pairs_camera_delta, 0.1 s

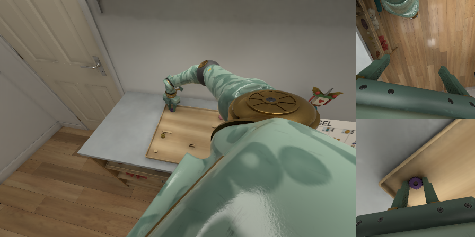R -43 -66 841, 0 67 74, 82 42 -39, 30. L -396 240 83, 0 67 74, -57 61 -55, 110. Base. Head -55 48. Camera 598, 0 -67 -74

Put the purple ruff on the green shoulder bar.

R: position x=+0 y=+0 z=-1 rotation rx=+0.0 ry=+0.0 rz=+0.0 grip=-7 | L: position x=+0 y=+0 z=+0
